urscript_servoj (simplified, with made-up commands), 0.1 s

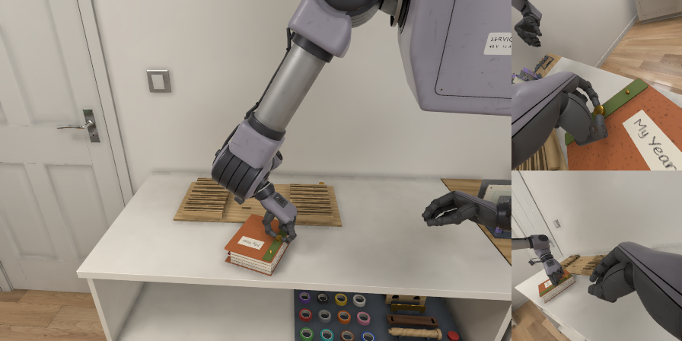R joints -35 -5 117 70 -66 -31, 213 -17 194, -19 83 -53, 92 34 20, 4, tips 15 37 125, 21 57 125, 5 57 125, -12 57 122, -30 58 110. L joints -16 29 89 65 -85 -111, 221 355 53, 0 -1 -100, 24 97 -1, 7, tips 19 -30 108, 22 -59 110, 5 -45 63, -12 -43 56, -28 -40 51. Torso joints 753. Base. Camera -559 207 690, 85 24 -46, 26 -97 -2
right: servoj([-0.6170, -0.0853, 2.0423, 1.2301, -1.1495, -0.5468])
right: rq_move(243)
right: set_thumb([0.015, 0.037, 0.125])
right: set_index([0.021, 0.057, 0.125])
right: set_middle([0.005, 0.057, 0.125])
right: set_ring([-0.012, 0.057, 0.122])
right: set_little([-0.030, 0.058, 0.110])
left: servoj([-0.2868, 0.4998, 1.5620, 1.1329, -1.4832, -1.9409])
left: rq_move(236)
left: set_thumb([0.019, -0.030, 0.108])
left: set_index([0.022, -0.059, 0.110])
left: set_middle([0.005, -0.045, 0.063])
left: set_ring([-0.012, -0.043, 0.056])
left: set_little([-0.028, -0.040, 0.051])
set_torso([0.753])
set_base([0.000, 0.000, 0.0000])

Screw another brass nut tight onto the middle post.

right: servoj([-0.6186, -0.0865, 2.0425, 1.2298, -1.1501, -0.5478])
right: set_middle([0.005, 0.056, 0.125])
right: set_little([-0.031, 0.058, 0.110])
left: servoj([-0.2895, 0.5006, 1.5616, 1.1297, -1.4799, -1.9410])
left: rq_move(255)
left: set_thumb([0.020, -0.051, 0.097])
left: set_index([0.020, -0.037, 0.095])
left: set_ring([-0.012, -0.043, 0.055])
left: set_little([-0.027, -0.039, 0.051])
